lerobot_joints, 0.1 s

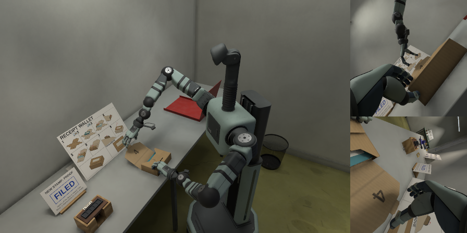R joints 133 46 30 111 25 11 -76, 548 -257 114, 21 -25 -95, 80 60 2, 72, tips 12 -5 104, 18 82 105, 3 77 105, -10 80 102. L joints 78 34 48 114 -42 18 -117, 438 -47 48, 38 -59 -71, -38 60 -70, 28, tips 13 -19 104, 18 -60 105, 3 -59 105, -10 -60 102. Torso joints 695. Base. Camera 619 921 1061, -24 -80 -56, -95 31 -3
{"right_j1.pos": 132.8, "right_j2.pos": 45.9, "right_j3.pos": 29.8, "right_j4.pos": 111.3, "right_j5.pos": 24.7, "right_j6.pos": 11.4, "right_j7.pos": -76.3, "right_grip.pos": 89, "right_thumb_x.pos": 12.4, "right_thumb_y.pos": -4.9, "right_thumb_z.pos": 104.4, "right_index_x.pos": 17.8, "right_index_y.pos": 81.9, "right_index_z.pos": 105.5, "right_middle_x.pos": 3.1, "right_middle_y.pos": 77.2, "right_middle_z.pos": 105.2, "right_ring_x.pos": -10.4, "right_ring_y.pos": 79.5, "right_ring_z.pos": 102.1, "left_j1.pos": 77.7, "left_j2.pos": 34.0, "left_j3.pos": 48.4, "left_j4.pos": 114.1, "left_j5.pos": -42.4, "left_j6.pos": 17.9, "left_j7.pos": -116.8, "left_grip.pos": 35, "left_thumb_x.pos": 12.5, "left_thumb_y.pos": -19.1, "left_thumb_z.pos": 104.2, "left_index_x.pos": 18.0, "left_index_y.pos": -59.9, "left_index_z.pos": 105.2, "left_middle_x.pos": 3.3, "left_middle_y.pos": -59.3, "left_middle_z.pos": 105.4, "left_ring_x.pos": -10.1, "left_ring_y.pos": -60.3, "left_ring_z.pos": 102.3, "t1.pos": 694.6, "forward.pos": 0.0, "left.pos": 0.0, "turn_left.pos": 0.0}

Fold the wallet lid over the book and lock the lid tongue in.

{"right_j1.pos": 132.5, "right_j2.pos": 44.0, "right_j3.pos": 31.6, "right_j4.pos": 107.3, "right_j5.pos": 29.5, "right_j6.pos": 6.6, "right_j7.pos": -64.5, "right_grip.pos": 68, "right_thumb_x.pos": 12.5, "right_thumb_y.pos": 3.4, "right_thumb_z.pos": 104.2, "right_index_x.pos": 17.8, "right_index_y.pos": 71.8, "right_index_z.pos": 105.4, "right_middle_x.pos": 3.1, "right_middle_y.pos": 66.3, "right_middle_z.pos": 105.2, "right_ring_x.pos": -10.4, "right_ring_y.pos": 69.0, "right_ring_z.pos": 102.1, "left_j1.pos": 77.7, "left_j2.pos": 34.0, "left_j3.pos": 48.4, "left_j4.pos": 114.1, "left_j5.pos": -42.3, "left_j6.pos": 17.9, "left_j7.pos": -116.7, "left_grip.pos": 33, "left_thumb_x.pos": 12.6, "left_thumb_y.pos": -18.9, "left_thumb_z.pos": 104.2, "left_index_x.pos": 18.1, "left_index_y.pos": -60.0, "left_index_z.pos": 105.2, "left_middle_x.pos": 3.5, "left_middle_y.pos": -56.4, "left_middle_z.pos": 104.7, "left_ring_x.pos": -10.1, "left_ring_y.pos": -60.4, "left_ring_z.pos": 102.2, "t1.pos": 694.5, "forward.pos": 0.1, "left.pos": -0.1, "turn_left.pos": 0.0}
